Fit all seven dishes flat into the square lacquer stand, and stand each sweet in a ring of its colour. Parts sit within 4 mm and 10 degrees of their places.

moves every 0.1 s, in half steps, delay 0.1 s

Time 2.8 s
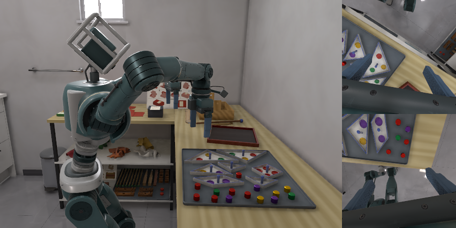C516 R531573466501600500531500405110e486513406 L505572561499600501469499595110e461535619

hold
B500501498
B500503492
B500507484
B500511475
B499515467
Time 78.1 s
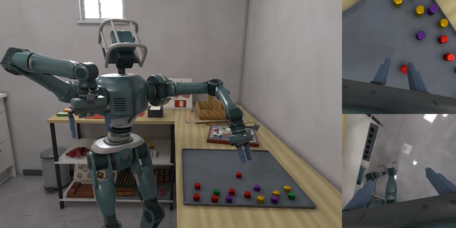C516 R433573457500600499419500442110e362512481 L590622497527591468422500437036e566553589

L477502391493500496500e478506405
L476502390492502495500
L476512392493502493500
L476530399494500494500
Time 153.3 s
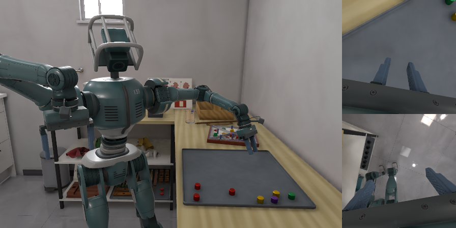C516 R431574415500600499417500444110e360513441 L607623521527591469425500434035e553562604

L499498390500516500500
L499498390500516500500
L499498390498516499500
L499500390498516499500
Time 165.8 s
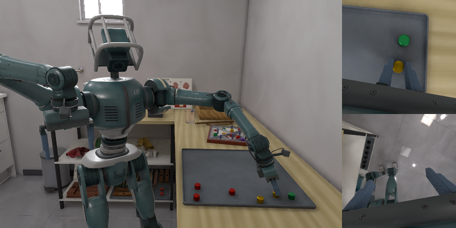C516 R431574415500600499417500444110e360513441 L612637467541591492481500402023e565559537

L501454506
L505432525
L506424549
L511438576
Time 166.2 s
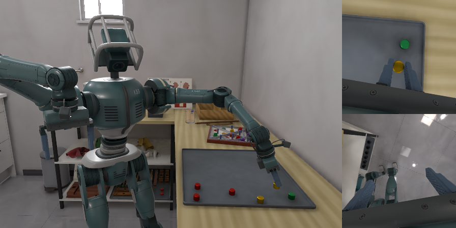C516 R431574415500600500417500444110e360513441 L613622474541591492480500402023e567553545

L513462594
L515482602
L516494605
L515500607
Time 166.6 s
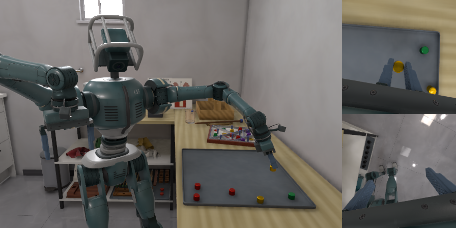C516 R431574415500600500417500444110e360513441 L616619493541591492480500402023e567552566

L515500607
L515500607
L518500606
L518500606
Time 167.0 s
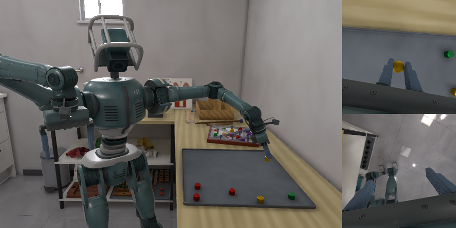C516 R431574415500600500417500444110e360513441 L619619516541591492480500402023e563556586

L516500605
L515500607
L516500608
L516500608
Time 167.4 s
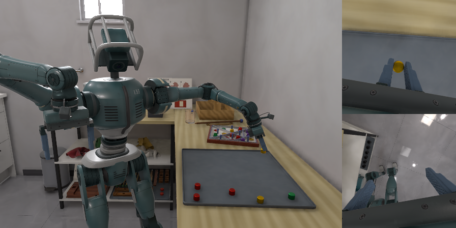C516 R431574415500600500417500444110e360513441 L623619539541591492480500402023e554560602

L516500605e453530555
L516500605
L516502605
L515502610
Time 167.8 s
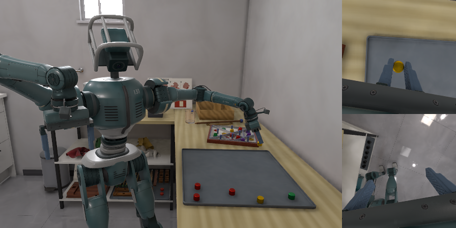C516 R431573415500600499417500444110e360513441 L626619562541591491480499402023e545566613

L516500608501500498500
L516498608e468522524
L515500607
L515500607
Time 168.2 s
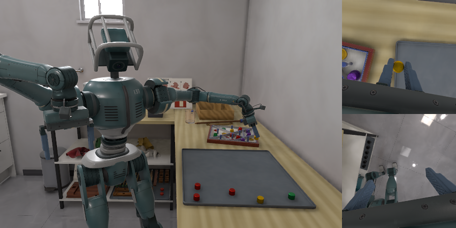C516 R431574415500600500417500444110e360513441 L629619587541591491480499402023e537570619

L516500608
L518504606
L516510605502500501500e498508499
L514524601e506510494
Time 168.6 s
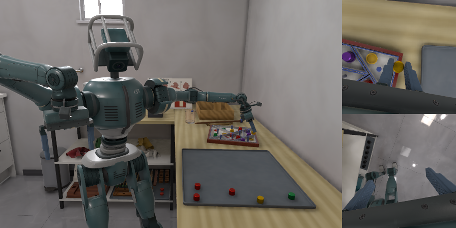C516 R431574415500600500417500444110e360513441 L632620607540591491480499402023e535571620

L512540589e511510490
L510548559e512510489
L505544529
L502526508
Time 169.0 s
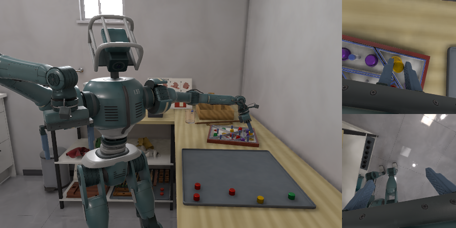C516 R431573415500600499417500444110e360513441 L634629620540591490479499402023e538573618

L501510503
hold
hold
L504506498
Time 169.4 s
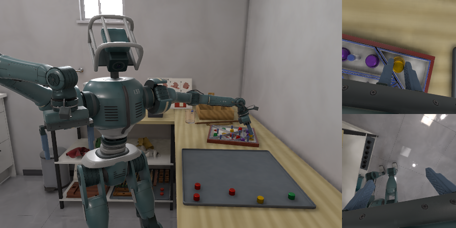C516 R431573415500600499417500444110e360513441 L634631621540591491480499402023e538573618

L508512495
L509514496
L504514500
L502514501
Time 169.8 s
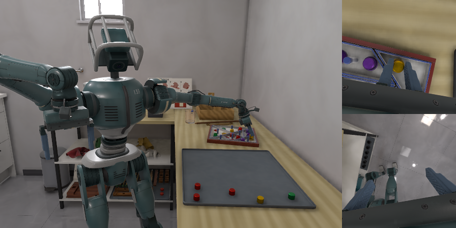C516 R431574415500600499417500444110e360513441 L636634620540591491480499402023e540573616

L500512500
L501508498
L500506500
L500504500
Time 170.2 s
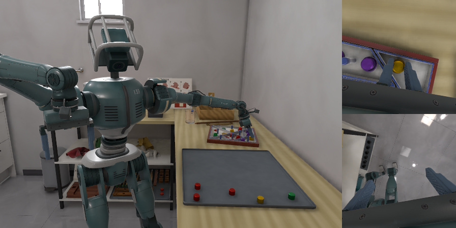C516 R431574415500600499417500444110e360513441 L636635620540591491480499402023e540574616

hold
hold
hold
L500500500500500500505
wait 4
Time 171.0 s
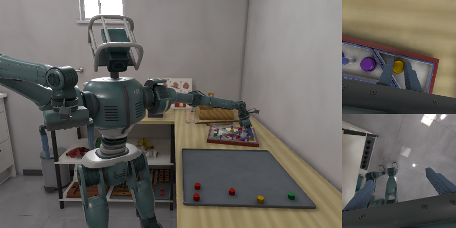C516 R431574415500600499417500444110e360513441 L636636620541591491480499402028e540574616

hold
L499486497
L500464493
L498448470500502500500
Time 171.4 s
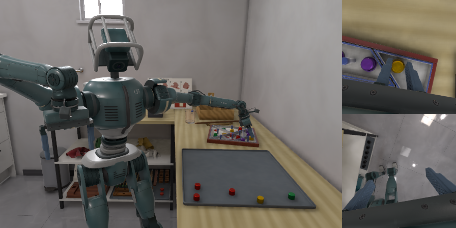C516 R431573415500600499417500444110e360513441 L636632620540591491480499402028e539573617

L496446436499504497500e487494513
L495458407499504497500e487500509
L492476393498504499500
L492490386500506500507
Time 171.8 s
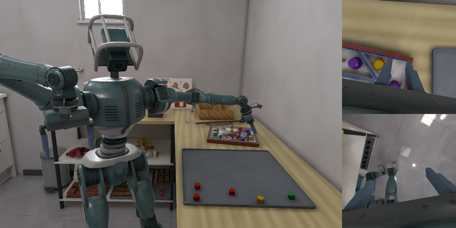C516 R431574415500600499417500444110e360513441 L635623602541590490477499403028e538571618

L492498386498506499500
L492500386498506499500e519492486
L492500386499506497500e524490482
L492500386499506497500e530486476
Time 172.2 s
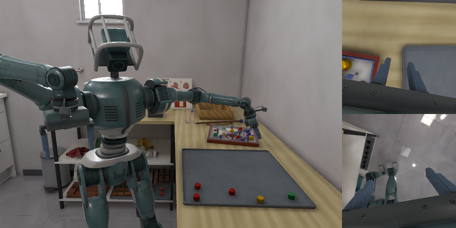C516 R431574415500600499417500444110e360513441 L633623575543590488472500404035e542569616

L492500386498506499500e533482471
L494498387498506499500e541476462
L494500387498506499500e541474458
L492502386498506499500
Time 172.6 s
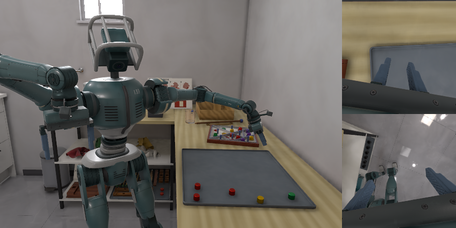C516 R431573415500600499417500444110e360513441 L632623554543589486469500405035e550564608

L492500386498506499500
L491498388499506497500
L491498388499506497500
L491500388498506499500
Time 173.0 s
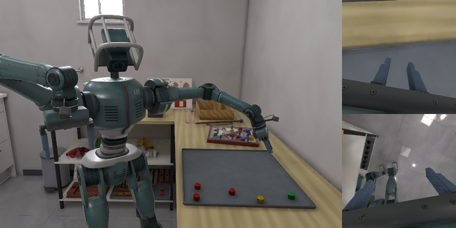C516 R431573415500600499417500444110e360513441 L630623530544588484465500406035e559558595

L493500389500506500500
L493500389500506500500
L494500387498504499500
L494500387499504497500
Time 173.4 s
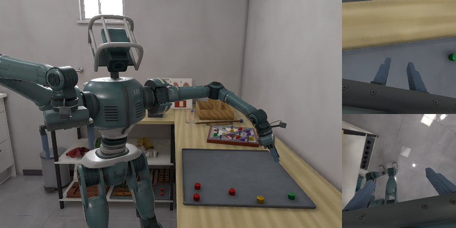C516 R431573415500600499417500444110e360513441 L629623506544588482462500408035e566554576

L493500389499506497500
L493500389499506497500
L494502387499506497500
L493514389498506499500e496508395
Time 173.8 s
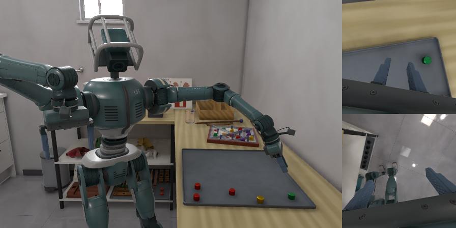C516 R431573416500600499417500444110e360513441 L627623482544587480458501409035e568554555

L494530394498506499500e488516393
L495540419499504497500
L495546452
L499538480
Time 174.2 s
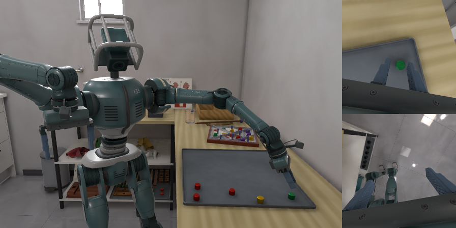C516 R431574415500600499417500444110e360513441 L626632464544587479456501410035e565559537

L502520494
hold
hold
hold
hold
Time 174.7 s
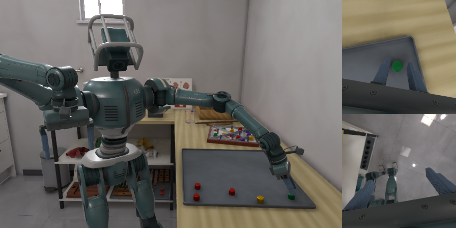C516 R431574415500600499417500444110e360513441 L626634463545587479456501410035e565560535

L499504502500500500497
L499510502
L500516500500500500497
L500516500
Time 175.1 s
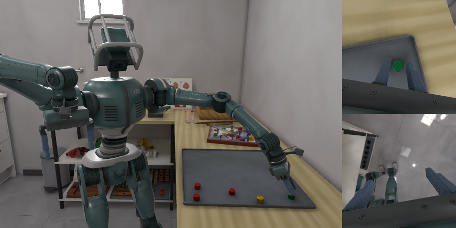C516 R431573415500600499417500444110e360513441 L626635464545587479456501410029e565561535

L500512500500500500497
L500508500
L500504500500500500497
hold
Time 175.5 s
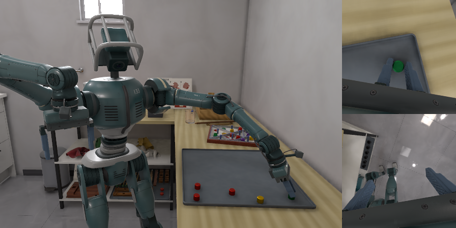C516 R431573415500600499417500444110e360513441 L626637463545587479456501410024e564562535

hold
L501476503
L500450507500500500497
L499428528500498500496
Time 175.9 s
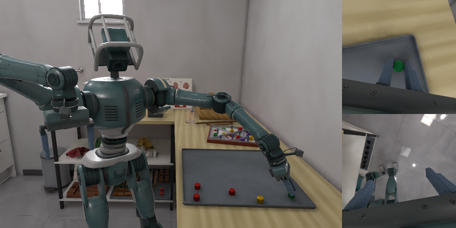C516 R431574415500600500417500444110e360513441 L626632464545587479456501410023e565559537

L498424556499494502509
L499440583499490502500
L497464600500488500500
L495486608500486500500
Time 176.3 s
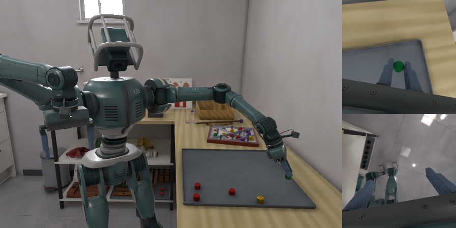C516 R431574415500600500417500444110e360513441 L626620480546587481461500408023e568552555

L494496610500486500500
L494500613502486501500
L494500613501488503500
L493500612499488502500
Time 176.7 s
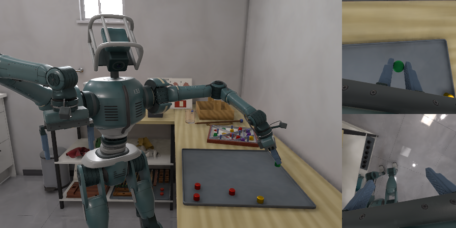C516 R431574415500600500417500444110e360513441 L624619504547587486471500404023e566553577

L493500612500486500500
L494500610500486500500
L491502611500486500500
L491502611500486500500e448534581
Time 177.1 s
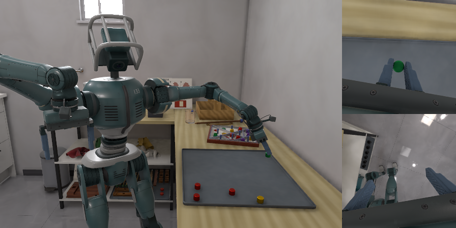C516 R431574415500600500417500444110e360513441 L623619528549587490480500402023e558558597

L491500611500486500500e444542576
L490500612502486501500
L488502611502488501500
L490502612502488501500
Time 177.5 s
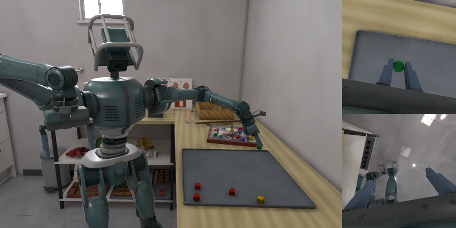C516 R431573415500600499417500444110e360513441 L620619552549587495490500401023e545567612

L488500611500486500500
L488500611500486500500e435528546
L487500613501486498500e434528541
L488500611501486498500e438522534
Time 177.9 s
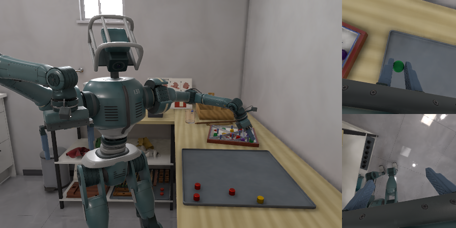C516 R431573415500600500417500444110e360513441 L617620579550587500501500400023e531573623

L487500610500486500500e441516529
L485500612500486500500e443512525
L484500611500486500500e445510522
L484500611502486501500e450508518
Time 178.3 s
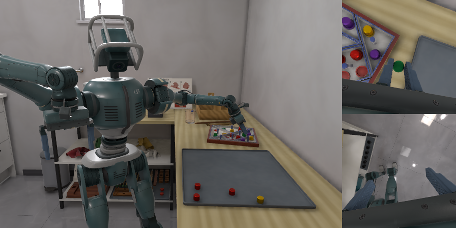C516 R431574415500600500417500444110e360513441 L614620599549587504510499400023e519576628

L484500611502486501500e455506514
L483500612500486500500e459504512
L481500611500486500500e462500511
L481500611500486500500e469500508
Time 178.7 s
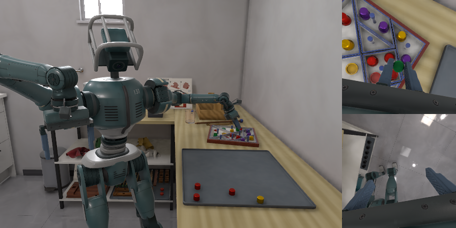C516 R431574415500600499417500444110e360513441 L610620623548587509520499402023e510577631

L481500611500486500500e475502505
L481502611503486499500e481500504
L479502610503488499500e485496505
L479502610502488501500e492496502
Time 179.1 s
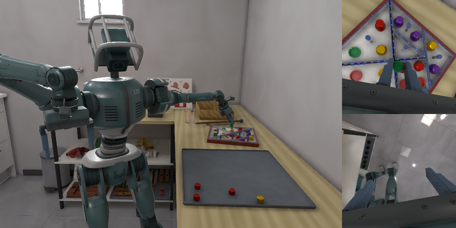C516 R431574415500600499417500444110e360513441 L606620646547587514529500404023e505577632

L479506610500486500500
L478524605500486500500
L480540594502488501500
L486548562503492499500e512522493
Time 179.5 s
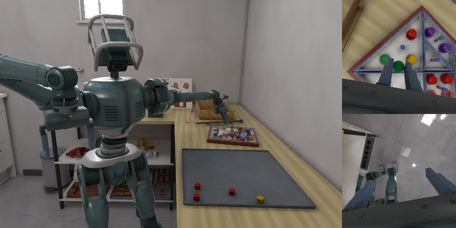C516 R431574415500600499417500444110e360513441 L602625669545588517538499407023e507577632

L495546530
L498530511500498500500
hold
hold
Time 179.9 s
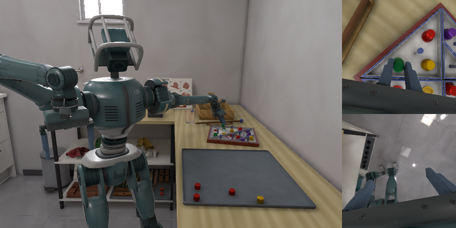C516 R431573415500600499417500444110e360513441 L601631673545587519539499408023e508580631

hold
hold
L504508500
L508514503
L510514504
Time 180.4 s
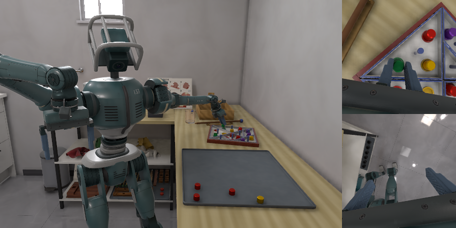C516 R431573415500600499417500444110e360513441 L602633673545587519539499408023e509581630

L506512502
L503510499
L500510500
L500510500
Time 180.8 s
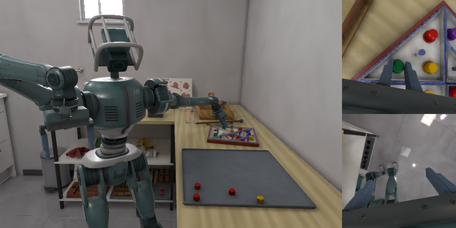C516 R431574415500600499417500444110e360513441 L602635673545587519539499408023e510581630

L500508500
hold
hold
L500502500500500500510
L500502500500500500505
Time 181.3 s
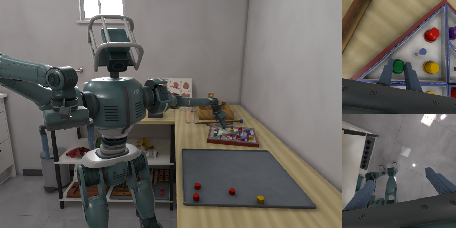C516 R431574415500600499417500444110e360513441 L602636673545587519539499408023e510582629

hold
hold
L500494500
L500476496
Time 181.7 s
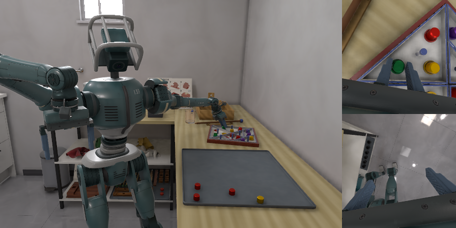C516 R431574415500600499417500444110e360513441 L602636673545587519539499408028e510582629

L505456484
L513448454500502500500
L520452420500506500500e488486507
L521468400499506502500e493496503
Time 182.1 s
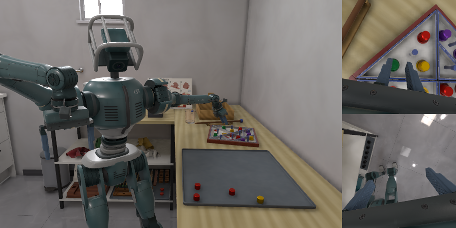C516 R431573415500600499417500444110e360513441 L604627666545587518538500408028e508578631

L522482391499506502507e497498501
L521494390499508502500e506500499
L519498389499508502500e511498498
L517500388497506501500e515502495
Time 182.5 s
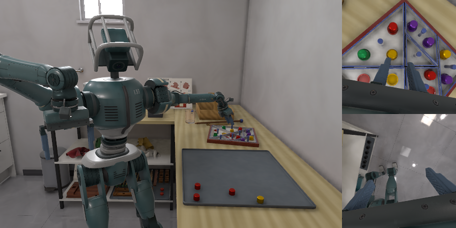C516 R431574415500600499417500444110e360513441 L609624644545588516534500406035e509577631

L513500387497508501500e518502495
L508502387499508502500e520500494
L506500387499508502500e526498493
L504500386499508502500e530498491
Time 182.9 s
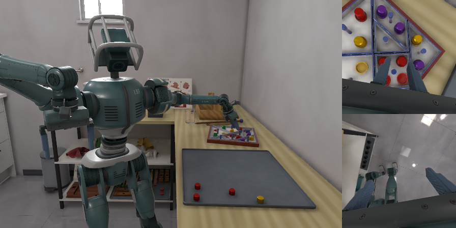C516 R431573415500600499417500444110e360513441 L611624620546588514529500404035e514577630

L500500388500508500500e534498488
L496500388499506502500e536496488
L493500389499506502500e541496484
L488500388499508502500e542494482
